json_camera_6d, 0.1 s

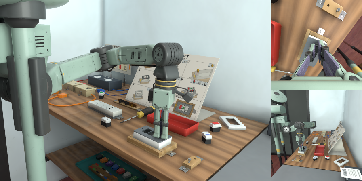R 82 131 747, -4 96 26, -34 23 -91, 8. Base. Camera 384, 4 -96 -27
{"arm": {"position": [0.082, 0.131, 0.747], "rotation": [0.938, 0.131, -0.320, -0.343, 0.233, -0.910], "gripper": 0.008}, "base": [0.000, 0.000, 0.000]}

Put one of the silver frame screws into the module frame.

{"arm": {"position": [0.084, 0.131, 0.750], "rotation": [0.647, 0.230, -0.726, -0.761, 0.139, -0.634], "gripper": 0.007}, "base": [0.000, 0.000, 0.000]}
